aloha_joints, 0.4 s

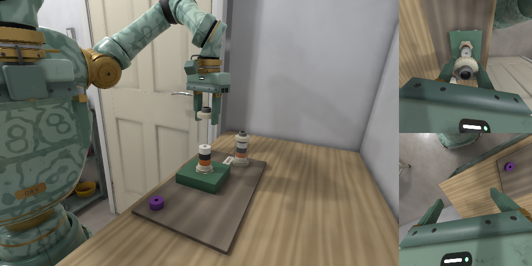R joints 128 15 -99 105 -96 99 -124, 412 -10 221, 0 0 -100, 0 100 0, 110. L joints -5 131 9 118 145 -76 139, 418 362 199, 0 -1 -100, -100 4 0, 47. Torso joints 263. Base. Camera 748 -65 339, -60 73 -32, 77 64 2
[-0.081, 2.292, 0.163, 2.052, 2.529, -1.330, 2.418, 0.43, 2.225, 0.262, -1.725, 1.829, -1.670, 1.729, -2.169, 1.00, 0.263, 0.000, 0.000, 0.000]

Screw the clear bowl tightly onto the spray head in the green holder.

[-0.139, 2.301, 0.121, 2.076, 2.443, -1.209, 2.582, 0.35, 2.223, 0.262, -1.726, 1.830, -1.671, 1.727, -2.168, 1.00, 0.264, 0.000, 0.000, 0.000]
